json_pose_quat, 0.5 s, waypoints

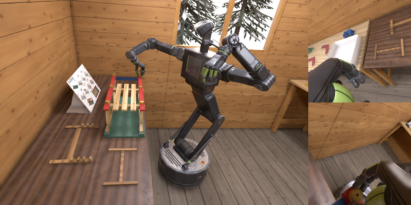R 350 -404 222, 0 0 -100, -100 -8 0, 22, tips 15 28 124, 25 64 126, 6 66 125, -10 40 66, -21 39 59. L 363 401 480, 1 0 -100, -99 -17 -1, 33, tips 16 -23 124, 24 -71 126, 7 -71 125, -10 -40 66, -21 -39 60. Base. Camera 1077 1041 831, -47 -74 -48, -87 50 7
{"right": {"position": [0.350, -0.404, 0.222], "rotation": [0.001, 0.734, -0.679, 0.000], "gripper": 0.022, "thumb": [0.015, 0.028, 0.124], "index": [0.025, 0.064, 0.126], "middle": [0.006, 0.066, 0.125], "ring": [-0.010, 0.040, 0.066], "little": [-0.021, 0.039, 0.059]}, "left": {"position": [0.363, 0.401, 0.480], "rotation": [0.005, -0.764, 0.645, -0.002], "gripper": 0.033, "thumb": [0.016, -0.023, 0.124], "index": [0.024, -0.071, 0.126], "middle": [0.007, -0.071, 0.125], "ring": [-0.010, -0.040, 0.066], "little": [-0.021, -0.039, 0.060]}, "base": [0.000, 0.000, 0.000]}

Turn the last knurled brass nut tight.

{"right": {"position": [0.350, -0.405, 0.222], "rotation": [0.001, 0.660, -0.751, -0.002], "gripper": 0.005, "thumb": [0.016, 0.040, 0.121], "index": [0.022, 0.058, 0.124], "middle": [0.006, 0.059, 0.123], "ring": [-0.010, 0.040, 0.062], "little": [-0.020, 0.039, 0.056]}, "left": {"position": [0.364, 0.400, 0.480], "thumb": [0.016, -0.023, 0.125], "index": [0.024, -0.071, 0.125], "middle": [0.006, -0.071, 0.126], "ring": [-0.010, -0.041, 0.065], "little": [-0.021, -0.039, 0.059]}}
